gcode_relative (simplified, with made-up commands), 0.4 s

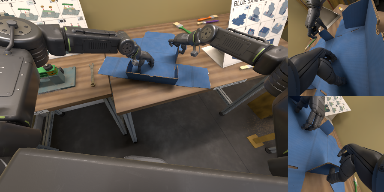R 698 -109 61, 35 9 -93, 46 85 25, 25, tips 16 14 90, 13 68 91, 5 36 62, -9 34 55, -18 33 50. L 584 44 14, 1 0 -100, -61 80 -1, 60, tips 13 -3 104, 17 -75 105, 4 -76 105, -10 -76 102, -23 -76 91. Base. Head 6 57. Camera 120 7 466, 54 5 -84, 10 -99 0

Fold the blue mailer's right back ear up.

T1 G91 G1 X3.1 Y40.3 Z-25.2 A-3.5 B2.4 C-1.2 S26.9
T1 M100 (thumb) -1.1 -2.6 0.6
T2 G91 G1 X0.0 Y0.0 Z0.0 A0.0 B0.0 C0.0 S65.7
T2 M100 (thumb) 0.3 -0.6 1.2
